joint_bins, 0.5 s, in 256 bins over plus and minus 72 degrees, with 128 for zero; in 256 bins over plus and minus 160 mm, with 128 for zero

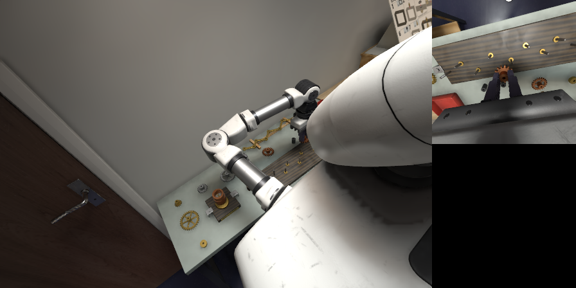R joints -10 98 80 116 78 95 76, 526 -326 101, 0 -1 -100, 5 100 -1, 17. Torso joints 506. Base. Camera 148 202 746, 68 -26 -68, -56 -79 -26

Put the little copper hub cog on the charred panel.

124 126 131 135 131 126 126 0 128 128 128 128
